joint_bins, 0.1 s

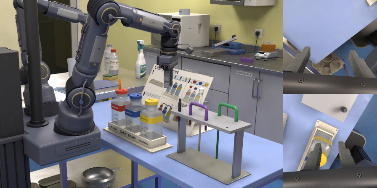R joints 27 5 20 99 -22 75 59, 390 -335 1148, 0 0 -100, -87 -50 0, 32. L joints 8 5 14 105 -22 73 -34, 381 254 1142, 0 -1 -100, -72 -69 1, 74. Torso joints 588. Base. Camera -694 -1498 1534, 61 75 -26, 78 -63 1

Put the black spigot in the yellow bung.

135 132 122 126 128 122 116 73 128 128 128 128 128 128 128 172 128 128 128 128
